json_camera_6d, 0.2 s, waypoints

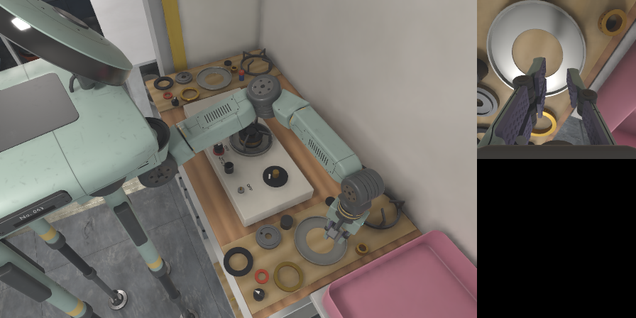R 273 211 929, 0 61 79, 76 52 -40, 24. Base. Camera 1763, -1 -61 -79
{"arm": {"position": [0.273, 0.211, 0.929], "rotation": [0.655, -0.599, 0.460, 0.756, 0.522, -0.396], "gripper": 0.024}, "base": [0.000, 0.000, 0.000]}

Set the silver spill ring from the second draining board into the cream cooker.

{"arm": {"position": [0.301, 0.245, 0.941], "rotation": [0.622, -0.620, 0.478, 0.783, 0.488, -0.385], "gripper": 0.024}, "base": [0.000, 0.000, 0.000]}
